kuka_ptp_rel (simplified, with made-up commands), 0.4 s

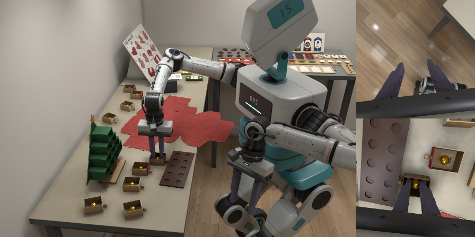R joints 109 27 -110 88 107 -80 -1, 501 -124 823, 0 0 -100, 85 -53 0, 21. L joints 130 67 -114 129 100 -89 79, 374 288 883, 16 6 -98, 35 -94 0, 57. Torso joints 219. Base. Camera 851 926 1649, -34 -79 -50, -91 41 -3

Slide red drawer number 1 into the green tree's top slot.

R: PTP_REL {A1 -0.27, A2 0.20, A3 -0.10, A4 -0.04, A5 -0.23, A6 0.20, A7 -0.20}
R: GRIP(27.9)
